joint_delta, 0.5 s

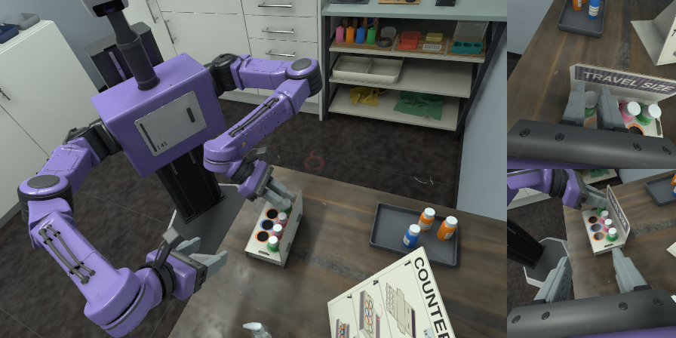R joints 114 24 60 46 30 -120 127, 590 -128 206, -31 70 -64, 91 41 0, 60. L joints 99 28 83 114 -1 137 61, 532 110 99, 66 41 -63, 53 -85 0, 21. Torso joints 554. Base. Camera 943 -143 777, -61 28 -74, 57 81 -17

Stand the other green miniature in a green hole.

R500500500499500500500500 L484499490500491489517515 B500500500
